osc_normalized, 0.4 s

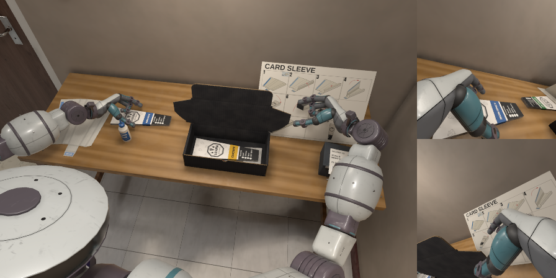R 877 -323 216, -9 88 -46, 100 9 -1, 57, tips 22 5 154, 21 111 155, 9 54 93. L 770 344 36, 21 -78 -59, -97 -26 0, 63, tips 22 -1 153, 21 -115 155, 9 -54 93. Base. Camera 73 -336 1082, 53 25 -81, 39 -92 -3

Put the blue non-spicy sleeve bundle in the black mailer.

[0.000, 0.000, 0.000, 0.000, 0.000, 0.000, 0.04, 0.000, 0.000, 0.000, 0.000, 0.000, 0.000, 0.000, 0.000, 0.000, 0.007, -0.024, -0.154, -0.001, 0.000, 0.012, -0.07, 0.000, 0.000, 0.000, 0.000, 0.000, 0.000, 0.000, 0.000, 0.000, 0.000, 0.000, 0.000]
